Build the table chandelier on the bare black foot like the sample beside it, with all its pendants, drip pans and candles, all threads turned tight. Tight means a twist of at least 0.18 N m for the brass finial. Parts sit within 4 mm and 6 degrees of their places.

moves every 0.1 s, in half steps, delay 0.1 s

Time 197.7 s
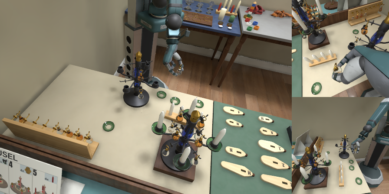C547 R552646434561574471424544452013t515527624i515564626m507545563e538534528

R426480577515512502500
R422482580515514502500
R417484577512516503500
R413488575511518502500
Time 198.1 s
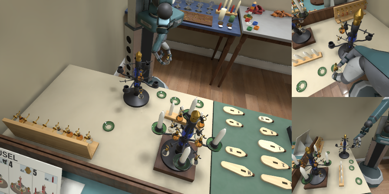C547 R537642450557577472419547464013t515527624i515564626m507545563e534528542

R407492569503522502500
R402502559495524501500
R399522539486526504500
R401542519481526505500
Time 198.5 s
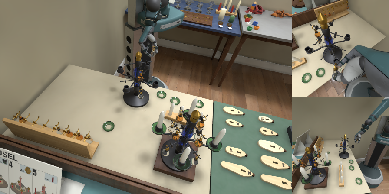C547 R518643461551577461414545477013t515527624i515564626m507545563e531526550

R410566499481522505500
R420580486485518505500
R432590477489516503500
R443588474493512500500
